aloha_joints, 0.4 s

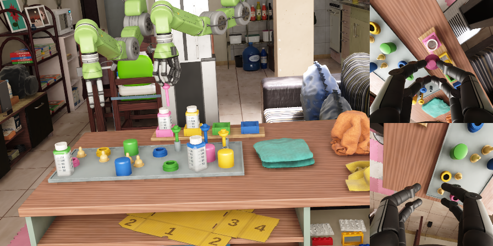R joints 16 -8 58 66 110 159 78, 483 -317 188, 0 0 -100, 96 27 0, 40, tips 19 -28 146, 18 28 146, -18 28 146, -18 -29 146. L joints -38 -22 94 38 54 -141 52, 406 -54 226, 1 1 -100, -76 65 0, 19, tips 18 18 146, 18 -17 147, -18 -6 145, -18 6 145. Torso joints 776. Base. Camera 2099 88 594, -95 -5 -30, -3 100 -8
[-0.665, -0.378, 1.634, 0.661, 0.944, -2.463, 0.915, 0.15, 0.018, 0.018, 0.146, 0.018, -0.017, 0.147, -0.018, -0.006, 0.145, -0.018, 0.006, 0.145, 0.288, -0.133, 1.009, 1.160, 1.927, 2.773, 1.367, 0.32, 0.019, -0.028, 0.146, 0.018, 0.028, 0.146, -0.018, 0.028, 0.146, -0.018, -0.029, 0.146, 0.776, 0.000, 0.000, 0.000]

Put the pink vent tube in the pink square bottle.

[-0.722, -0.378, 1.625, 0.658, 0.942, -2.448, 0.906, 0.03, 0.018, 0.008, 0.143, 0.018, -0.003, 0.142, -0.018, 0.005, 0.140, -0.018, -0.005, 0.140, 0.288, -0.133, 1.008, 1.161, 1.928, 2.773, 1.368, 0.32, 0.018, -0.028, 0.146, 0.018, 0.028, 0.146, -0.018, 0.029, 0.146, -0.018, -0.029, 0.146, 0.776, 0.000, 0.000, 0.000]
